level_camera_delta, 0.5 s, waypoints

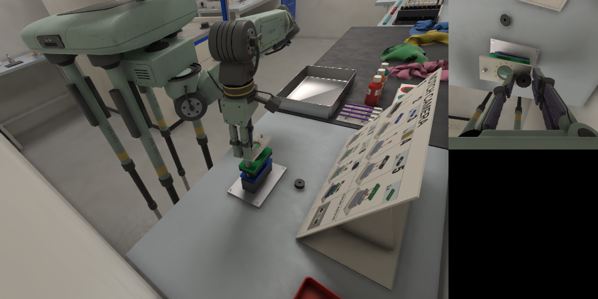R -3 362 434, 0 100 0, -43 0 -90, 34. Base. Camera 532, -10 64 76, 99 16 0

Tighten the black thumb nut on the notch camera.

R500499500500389500488 B500500500
